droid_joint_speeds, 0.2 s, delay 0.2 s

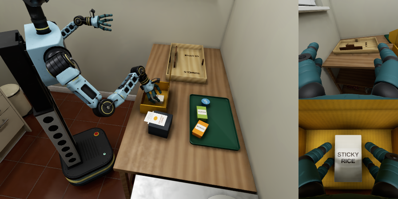R joints 23 31 -31 99 7 -90 156, 551 -292 890, 43 -33 -84, -61 -79 0, 64, tips 19 -40 131, 19 40 131, -19 40 131, -19 -40 131. L joints -21 43 33 138 -105 38 -115, 485 291 1192, 90 -43 -7, -44 -88 -20, 112, tips 19 66 131, 19 -66 131, -19 -66 131, -19 66 131. Torso joints 753. Base. Camera 90 -1018 1679, 35 63 -69, 88 -48 0

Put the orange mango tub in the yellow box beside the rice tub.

[0.21, 0.00, 0.23, 0.27, 0.22, -0.59, -0.03, 0.29, 0.000, -0.061, 0.000, 0.000, 0.053, 0.000, 0.000, 0.058, 0.000, 0.000, -0.057, 0.000, 0.00, 0.00, 0.00, 0.00, 0.00, 0.00, 0.00, 0.00, 0.000, 0.000, 0.000, 0.000, 0.000, 0.000, 0.000, 0.000, 0.000, 0.000, 0.000, 0.000, 0.001, 0.000, 0.000, 0.00]
